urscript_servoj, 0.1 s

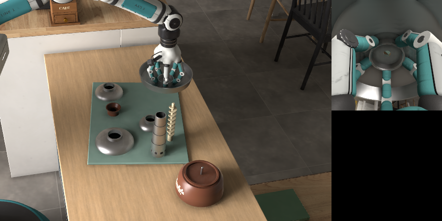R joints -22 63 58 0 59 -65, 712 262 968, 0 0 -100, 5 100 0, 56, tips 0 -35 146, 34 -11 146, 21 29 146, -21 29 146, -33 -11 146. Torso joints 802. Base. Camera 599 -1232 2039, 6 77 -63, 100 -3 6
servoj([-0.3810, 1.0938, 1.0186, 0.0018, 1.0217, -1.1418])
rq_move(165)
set_thumb([0.000, -0.035, 0.146])
set_index([0.034, -0.011, 0.146])
set_middle([0.021, 0.029, 0.146])
set_ring([-0.021, 0.029, 0.146])
set_little([-0.033, -0.011, 0.146])
set_torso([0.802])
set_base([0.000, 0.000, 0.0000])

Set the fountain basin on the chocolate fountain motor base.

servoj([-0.3192, 1.0581, 1.0143, -0.0020, 1.0670, -1.1126])
rq_move(189)
set_thumb([0.000, -0.020, 0.139])
set_index([0.012, -0.004, 0.136])
set_middle([0.007, 0.010, 0.136])
set_ring([-0.008, 0.010, 0.136])
set_little([-0.011, -0.004, 0.136])
set_base([0.000, 0.000, -0.0001])
